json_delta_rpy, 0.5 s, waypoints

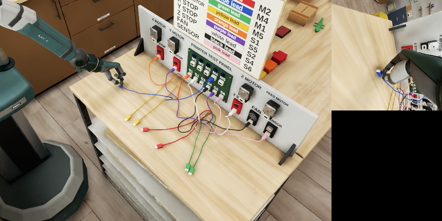R 316 514 24, 51 8 -86, -16 99 0, 0, tips 13 40 122, 17 54 124, 6 44 73. Base. Camera 1142 22 1009, -45 42 -78, 69 72 -1

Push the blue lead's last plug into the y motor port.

{"arm": {"position": {"x": 1.0, "y": -4.3, "z": -4.1}, "rotation": {"roll": -0.1, "pitch": 0.0, "yaw": 0.0}, "thumb": {"thumb_x": 2.4, "thumb_y": 2.9, "thumb_z": -0.2}, "index": {"index_x": 0.6, "index_y": -3.4, "index_z": -0.8}, "middle": {"middle_x": 0.0, "middle_y": 0.1, "middle_z": -5.7}}}
